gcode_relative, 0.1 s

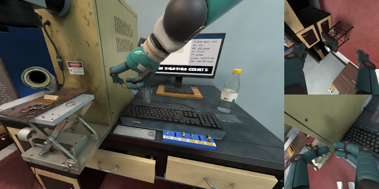R 501 -198 947, 72 20 -67, -8 -93 -36, 11, tips 0 -15 130, 12 11 129, -12 15 131. L 94 321 613, 82 -8 -57, -41 61 -68, 126, tips 0 75 145, 12 -74 147, -12 -74 147. Base. Head -34 23. Camera 184 -53 1055, 76 -52 -39, -57 -82 0

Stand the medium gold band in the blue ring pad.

T1 G91 G1 X3.6 Y-16.7 Z-4.9 A0.3 B-2.8 C1.8 S0.0
